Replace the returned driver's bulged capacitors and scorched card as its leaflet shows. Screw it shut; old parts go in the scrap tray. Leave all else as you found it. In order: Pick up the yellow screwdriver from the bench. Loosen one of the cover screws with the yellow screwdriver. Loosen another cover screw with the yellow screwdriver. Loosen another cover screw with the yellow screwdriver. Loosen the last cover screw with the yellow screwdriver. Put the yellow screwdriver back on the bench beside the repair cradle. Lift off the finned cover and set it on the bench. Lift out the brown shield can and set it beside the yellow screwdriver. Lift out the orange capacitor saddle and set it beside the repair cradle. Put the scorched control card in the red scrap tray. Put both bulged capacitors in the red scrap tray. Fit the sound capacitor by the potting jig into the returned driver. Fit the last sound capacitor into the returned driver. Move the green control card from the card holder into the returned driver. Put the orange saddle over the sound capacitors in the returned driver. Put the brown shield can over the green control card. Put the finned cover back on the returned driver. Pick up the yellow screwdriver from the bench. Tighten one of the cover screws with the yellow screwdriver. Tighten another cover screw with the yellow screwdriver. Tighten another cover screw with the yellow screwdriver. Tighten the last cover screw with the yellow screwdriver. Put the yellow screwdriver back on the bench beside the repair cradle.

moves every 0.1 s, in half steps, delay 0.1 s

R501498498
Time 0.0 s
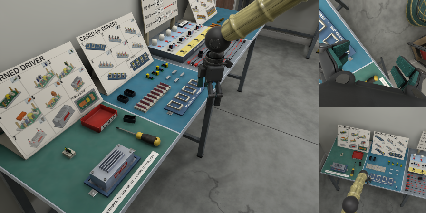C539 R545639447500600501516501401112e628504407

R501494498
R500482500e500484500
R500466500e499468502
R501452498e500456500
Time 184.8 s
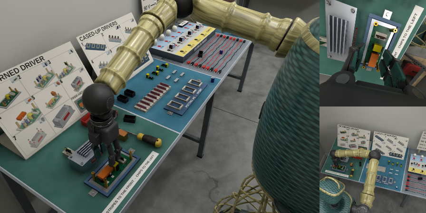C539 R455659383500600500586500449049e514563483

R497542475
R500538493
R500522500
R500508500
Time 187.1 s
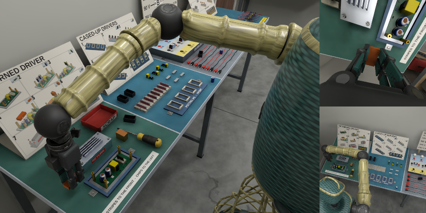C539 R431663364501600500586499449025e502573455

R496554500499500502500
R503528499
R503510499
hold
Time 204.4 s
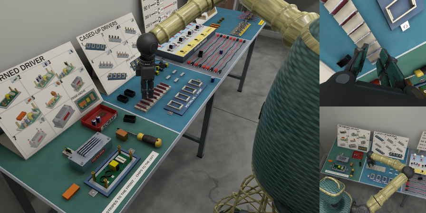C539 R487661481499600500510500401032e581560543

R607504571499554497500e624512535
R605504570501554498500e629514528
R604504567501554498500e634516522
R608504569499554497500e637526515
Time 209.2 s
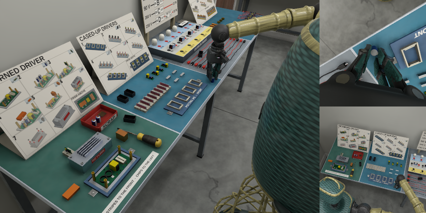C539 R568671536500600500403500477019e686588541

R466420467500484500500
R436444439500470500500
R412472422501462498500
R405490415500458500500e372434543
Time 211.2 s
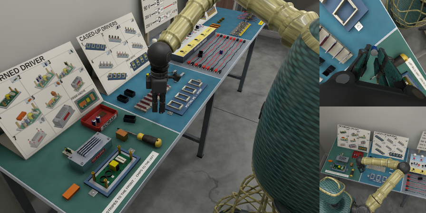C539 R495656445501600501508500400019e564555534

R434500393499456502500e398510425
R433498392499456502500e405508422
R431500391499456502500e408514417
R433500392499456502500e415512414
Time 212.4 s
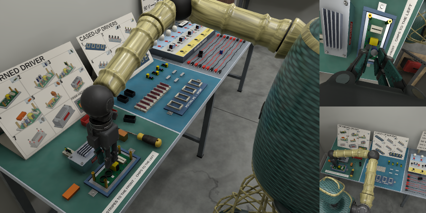C539 R455658379501600500585499447019e512565479

R499530502
hold
R500500500
hold
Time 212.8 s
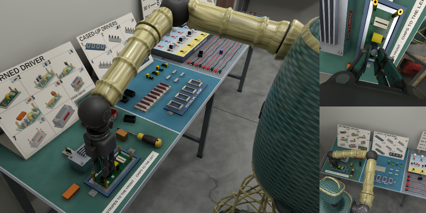C539 R454664377500600500586500449019e510568477

R499500502
hold
R501500503
R501500503
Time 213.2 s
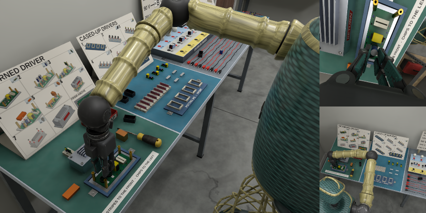C539 R454664377500600500586500449019e510568477

hold
hold
hold
R500502500
R500506500
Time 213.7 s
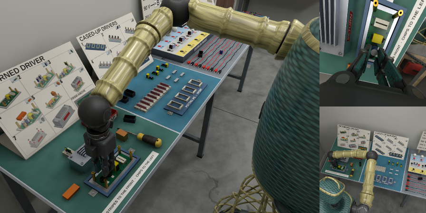C539 R454664377500600500586500449019e510568477

R501510498
R501510498
R500510500
R500510500
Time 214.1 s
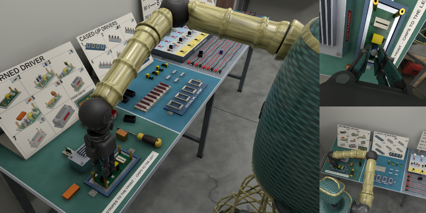C539 R454666377500600500586500449019e510569477

R500510500
R500510500
R500510500
R500514500e498514499
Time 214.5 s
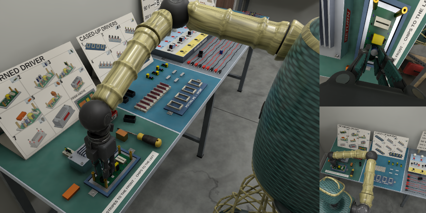C539 R454667377500600500586500449019e510570477

R500512500
hold
hold
R500500500
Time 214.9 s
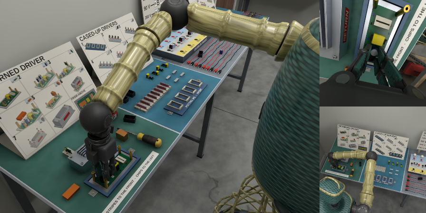C539 R454669377500600500586500449019e510572477

hold
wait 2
R500500500500500500510
R500500500500500500506
hold
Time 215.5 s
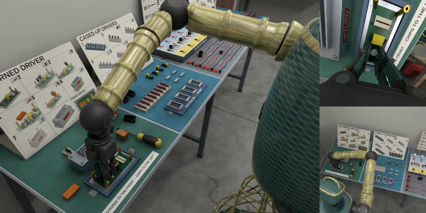C539 R454669377500600500586500449027e510571477

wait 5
R501498498
hold
R501500498
hold
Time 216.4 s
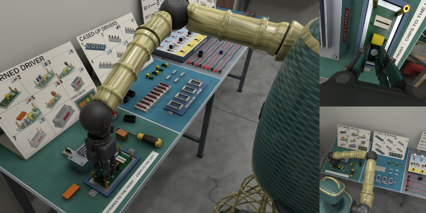C539 R454669377500600500586500449025e510571477

hold
R506466509500504500509
R516438527500512500500e521460534
R537448561500530500500e539460566
R560484594500546500500e555472593
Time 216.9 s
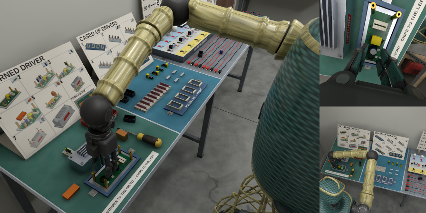C539 R456662379500600500584500446034e512567480

R567500612500554500500e566476602
R568500613501558498500e571478601
R570498612499558497500e578478598
R569500609499556497500e581482593
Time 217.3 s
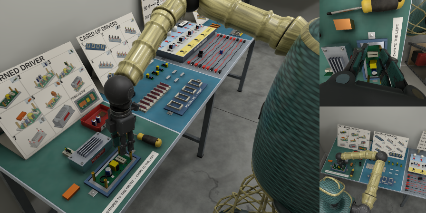C539 R469660401499600500558500419034e525561500

R570502612501556498500e588484590
R570502614502556497500e593488586
R570500612501556498500e599490583
R570500612501556498500e604492579
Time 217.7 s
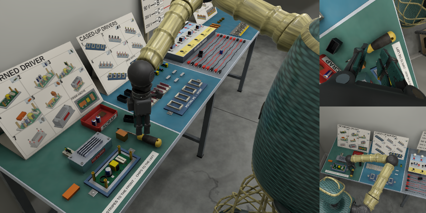C539 R483660425499600500521500402034e544558520

R570502612501556498500e612494577
R570502612499556497500e618500571
R568500611499556497500e622500564
R568500613501556498500e627502558
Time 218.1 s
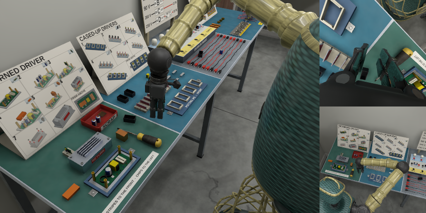C539 R498660449499600499480499402034e568557536

R570500612501556498500e631508551
R568500611501556498500e634514546
R570502612502556497500e637514538
R568500611502554497500e633516529
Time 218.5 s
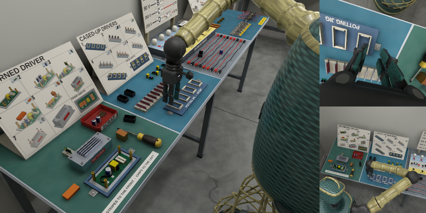C539 R512660473499600499442499419034e597559548

R568500611501556498500e640522521
R568500611501556498500e640526514
R571502610501556498500e638532506
R568500611501556498500e630534499
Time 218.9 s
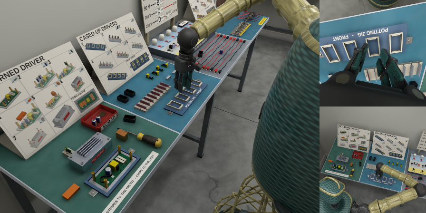C539 R527660496500600499414499449034e627563553

R570500612502556497500e623536492
R570500612501556498500e620538485
R568500611501556498500e609540480
R568502611501556498500e599540477
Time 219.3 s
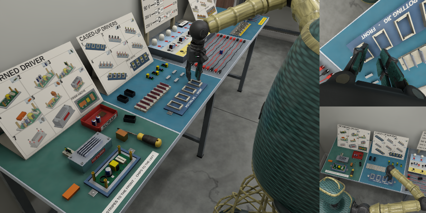C539 R542660520499600499401499488034e654571551

R568502611502556497500e590542476
R567500612502556497500
R570500612503556499500
R568498613503556499500
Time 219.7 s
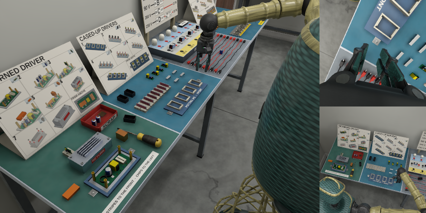C539 R556660544500600499404500529034e675580546

R568500611501554498500
R567500612501556498500
R568500611501556498500
R570498612502556497500
